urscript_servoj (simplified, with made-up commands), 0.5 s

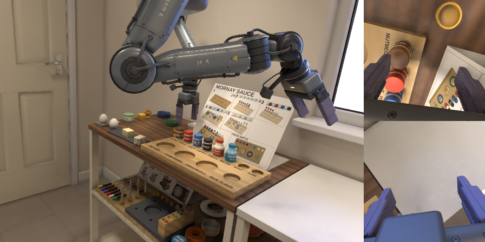R joints -31 4 0 138 2 -69 -3, 372 -262 294, 61 -4 -79, 5 -100 8, 94. L joints 32 70 -98 121 -36 -43 65, 167 310 113, 0 0 -100, 81 59 0, 94. Torso joints 648. Base. Camera -137 -888 453, 22 94 -27, 98 -20 9
right: servoj([-0.5483, 0.0650, 0.0012, 2.4113, 0.0302, -1.2052, -0.0610])
right: rq_move(0)
left: servoj([0.5671, 1.2264, -1.7036, 2.1099, -0.6264, -0.7547, 1.1429])
left: rq_move(0)
set_torso([0.648])
set_base([0.000, 0.000, 0.0000])

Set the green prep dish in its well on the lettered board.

right: servoj([-0.5481, 0.0678, -0.0004, 2.4111, 0.0341, -1.2052, -0.0613])
left: servoj([0.4808, 1.4737, -1.7273, 1.9804, -0.3646, -0.4708, 0.8213])
